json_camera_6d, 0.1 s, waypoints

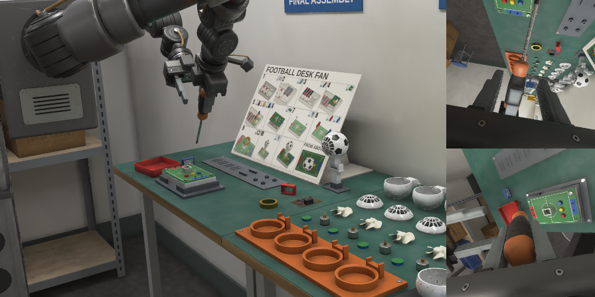R -45 -115 1411, -16 65 75, 33 75 -58, 29. L -72 -134 1475, 32 79 -52, 93 -15 34, 48. Base. Camera 469, -6 -97 -25
{"right": {"position": [-0.045, -0.115, 1.411], "rotation": [0.931, -0.155, 0.332, 0.330, 0.746, -0.579], "gripper": 0.029}, "left": {"position": [-0.072, -0.134, 1.475], "rotation": [-0.188, 0.592, 0.783, 0.930, -0.149, 0.336], "gripper": 0.048}, "base": [0.000, 0.000, 0.000]}

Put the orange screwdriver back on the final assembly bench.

{"right": {"position": [-0.047, -0.115, 1.410], "rotation": [0.934, -0.150, 0.325, 0.323, 0.742, -0.588], "gripper": 0.021}, "left": {"position": [-0.070, -0.130, 1.472], "rotation": [-0.188, 0.593, 0.783, 0.930, -0.151, 0.337], "gripper": 0.048}, "base": [0.000, 0.000, 0.001]}
